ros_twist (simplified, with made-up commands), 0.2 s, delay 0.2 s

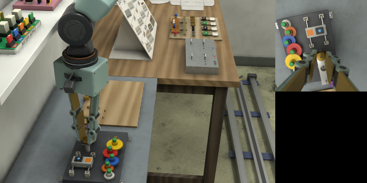R 781 36 82, 2 0 -100, 95 -32 2, 22. Base. Camera 542 870 759, 9 -84 -53, -99 -10 0

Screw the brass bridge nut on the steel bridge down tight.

twist: {linear: {x: 0.000, y: 0.000, z: 0.000}, angular: {x: 0.05, y: -0.02, z: -1.55}}
gripper: {position: 0.013}
cmd_vel: {linear: {x: 0.000, y: 0.000}, angular: {z: 0.00}}
